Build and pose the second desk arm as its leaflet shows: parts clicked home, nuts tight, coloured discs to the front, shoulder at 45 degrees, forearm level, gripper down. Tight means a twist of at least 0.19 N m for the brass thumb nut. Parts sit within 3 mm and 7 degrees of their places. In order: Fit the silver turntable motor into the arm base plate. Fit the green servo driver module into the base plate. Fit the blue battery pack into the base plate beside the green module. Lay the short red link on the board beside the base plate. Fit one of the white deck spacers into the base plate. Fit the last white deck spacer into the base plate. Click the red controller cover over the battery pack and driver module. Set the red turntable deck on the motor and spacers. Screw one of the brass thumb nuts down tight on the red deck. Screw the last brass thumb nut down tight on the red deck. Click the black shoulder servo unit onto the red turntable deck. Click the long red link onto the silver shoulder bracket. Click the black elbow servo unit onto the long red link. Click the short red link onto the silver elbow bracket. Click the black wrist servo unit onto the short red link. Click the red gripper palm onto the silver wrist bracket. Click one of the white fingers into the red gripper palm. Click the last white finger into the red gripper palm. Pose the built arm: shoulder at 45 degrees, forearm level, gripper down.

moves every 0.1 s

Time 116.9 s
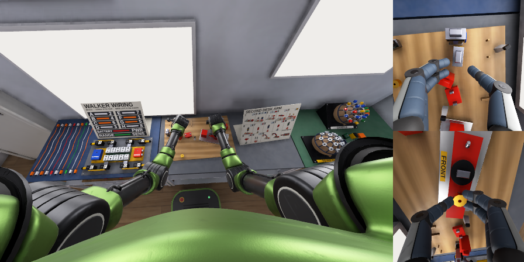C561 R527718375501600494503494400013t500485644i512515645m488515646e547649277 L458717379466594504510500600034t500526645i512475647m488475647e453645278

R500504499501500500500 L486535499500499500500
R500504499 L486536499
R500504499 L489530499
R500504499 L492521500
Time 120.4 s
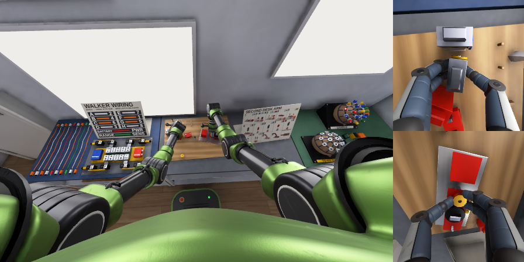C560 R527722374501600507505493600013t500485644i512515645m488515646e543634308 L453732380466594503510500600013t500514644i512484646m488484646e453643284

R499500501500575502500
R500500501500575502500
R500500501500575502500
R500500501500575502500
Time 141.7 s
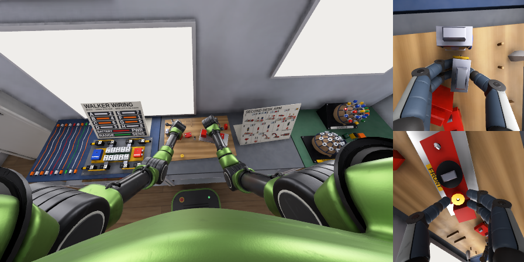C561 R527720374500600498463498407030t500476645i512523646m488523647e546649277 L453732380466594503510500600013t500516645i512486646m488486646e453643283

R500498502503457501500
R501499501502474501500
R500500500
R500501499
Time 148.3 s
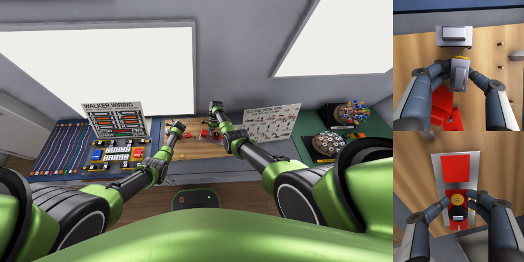C561 R527721374499600501507499600030t500476645i512523646m488523647e543630312 L453732379466594503510500600013t500515645i512485646m488485646e453643283

R500498497499426498500
R501498498499426498500
R501498498499426498500
R501498499500426498500
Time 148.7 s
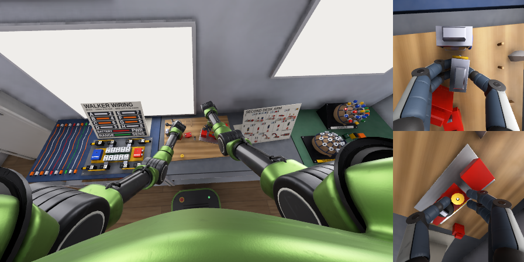C561 R527720374499600500432499573030t500476645i512523646m488523647e538630311 L453732379466594503510500600013t500515645i512485646m488485646e453643283

R501499499500426498500
R501498499501427498500
R501498499501427499500
R501498499501426499500
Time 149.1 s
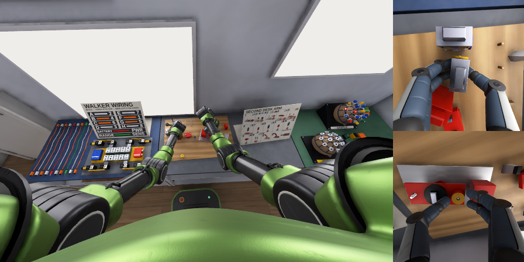C561 R527720374499600499400499501030t500476646i512523646m488523647e538639298 L453732379466594503510500600013t500515645i512485646m488485646e453643283

R501499499501426499500
R501499499502426499500
R501499500502426499500
R500498500502427499500
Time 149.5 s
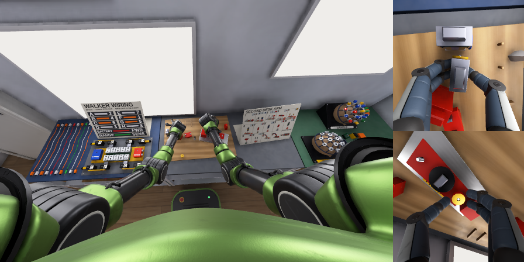C561 R527721374499600498431498427030t500476646i512523646m488523647e542647283 L453732379466594503510500600013t500515645i512485646m488485646e453643283

R500498500503429500500
R500498501503439500500
R500498502503451501500
R500499502503468501500
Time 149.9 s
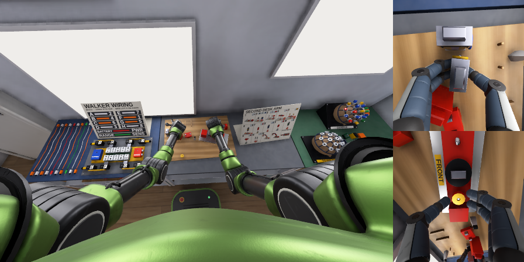C561 R527720374500600499490499400030t500476646i512523646m488523647e547650275 L452732380466594503510500600013t500515645i512485646m488485646e453643283

R500500501
R500501499501493500500
R500500499
Li500525488
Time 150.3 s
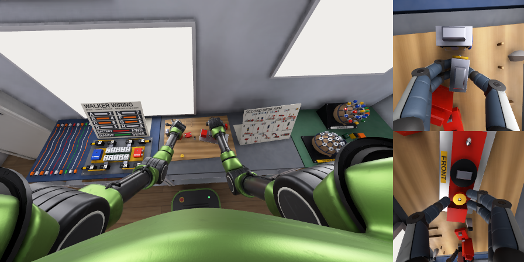C561 R527721375500600500500500400030t500476646i512523646m488523647e548650274 L453732380466594503510500600013t500515645i512485646m488485646e453643283

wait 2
Rt500505500i500496500m500495500
R500499498500500501500
Rt500505500i500496500m500495500
Rt500505500i500496500m500495500
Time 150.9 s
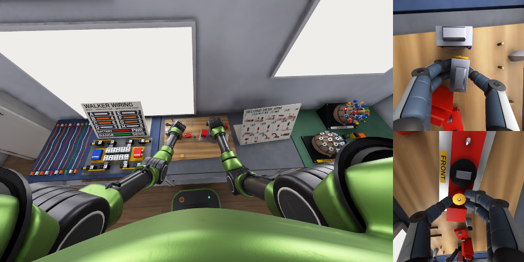C561 R527721374500600500500500400021t500481646i512519646m488518647e548650274 L453732380466594503510500600013t500515645i512485646m488485646e453643283

Rt500505500i500496500m500495500
R500499499500502500500t500500499i500496500m500499500
R500499499500512500500t500499499i500496500
R500499499500524500500t500507498i500497499m500495498
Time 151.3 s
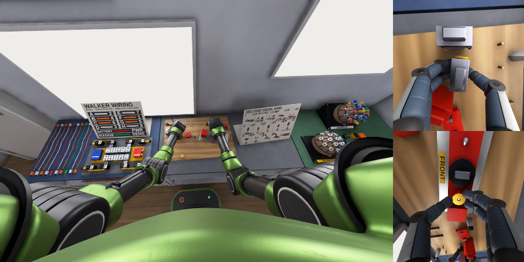C561 R527721374499600500494500400019t500481645i512515647m488517647e548650274 L452732380466594503510500600013t500515645i512485646m488485646e453643283

R500499499500541500500t500518493i500491496m500487495
R500500499500555500500t500522491i500488495m500483494
R500500498500565499500i500488495m500486495
R500501499500570499500t500510496i500492497m500491496
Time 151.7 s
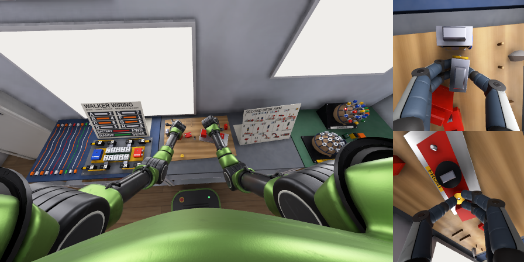C560 R527720375499600500439499421007t500489643i512513645m488512646e545649279 L452732380466594503510500600013t500515645i512485646m488485646e453643284

R500502498500573499500t500511496i500491497m500490496
R500502498500574499500t500512495i500490496m500489496
R500502498499574499500
R500502498499574500500t500513494i500489495m500488495
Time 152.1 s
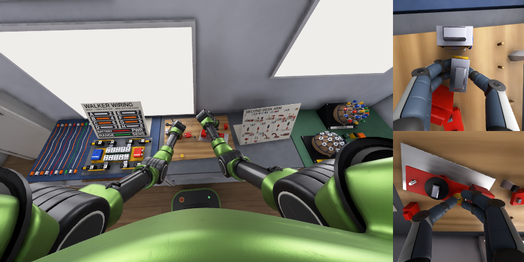C560 R527720375499600501401499490007t500489643i512513645m488512646e539643292 L452732380466594504510500600013t500515645i512485646m488485646e453643284

R500502498499574500500
R500502498499574500500t500515493i500488495m500487494
R500502498498573500500
R500502498498573501500t500517492i500487494m500486493
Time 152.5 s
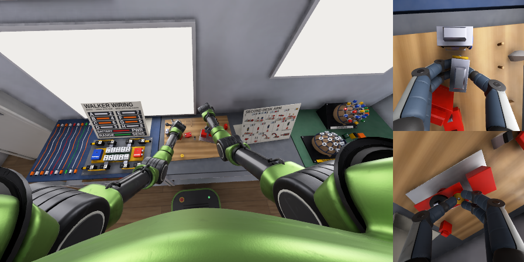C560 R527720375500600501424499566007t500489643i512513645m488512646e537634307 L453732380466594504510500600013t500515645i512485646m488485646e453643284

R500502499499574501500
R500502498499574501500t500518491i500486494m500485493
R499502499499574501500
R499502498499574501500t500519490i500484493m500483492
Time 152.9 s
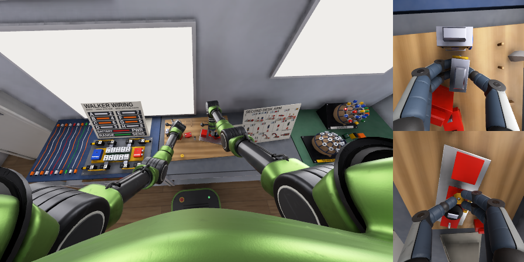C560 R527720374501600501496499600007t500489643i512513645m488512645e540628315 L453732380466594503510500600013t500515645i512485646m488485646e453643284

R499502498500574502500
R499502498500574502500t500521489i500483492
R500502499501574502500
R499502499500574502500
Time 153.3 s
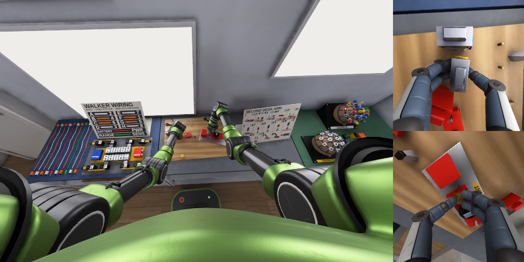C560 R527720374501600500570499571007t500489643i512513645m488512646e547635307 L453732380466594503510500600013t500515645i512485646m488485646e453643284

R500502499500575502500
R500502499501575501500
R500502499501575501500
R500502499501575501500
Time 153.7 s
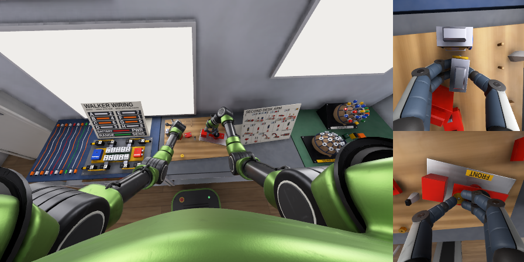C560 R527720374501600499600499498007t500489643i512513645m488512646e551644292 L453732380466594503510500600013t500515645i512485646m488485646e453643284

R500502499501575501500
R500502499501573501500
R500501499502564501500
R500501499502552501500
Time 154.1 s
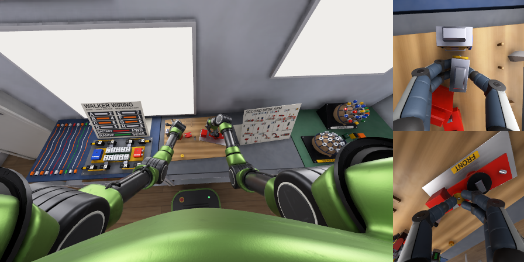C560 R527720374500600499571499430007t500489643i512513645m488512646e550649279 L453732380466594503510500600013t500515645i512485646m488485646e453643284

R500501499502535501500
hold
hold
hold
